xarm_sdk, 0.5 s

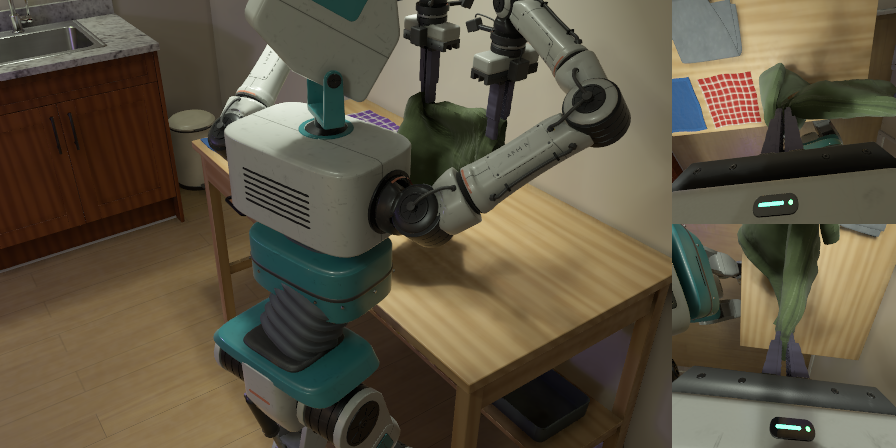R 370 -181 1200, 1 5 -100, 96 -27 0, 8. L 428 24 1208, 0 0 -100, -24 -97 0, 4. Base. Camera -774 -798 1771, 62 58 -53, 67 -74 -2
right.set_servo_cartesian([370.1, -181.3, 1200.4, -179.8, -2.8, 74.3])
right.set_gripper_position(52)
left.set_servo_cartesian([427.6, 24.1, 1208.2, -179.9, -0.1, -13.7])
left.set_gripper_position(24)
base.move(0.0, 0.0, 0.0)

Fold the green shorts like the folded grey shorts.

right.set_servo_cartesian([370.3, -182.3, 1212.5, -179.9, -0.1, 74.2])
right.set_gripper_position(30)
left.set_servo_cartesian([428.5, 23.6, 1208.2, -179.9, -0.1, -15.7])
left.set_gripper_position(0)
base.move(-0.2, 0.0, 0.0)
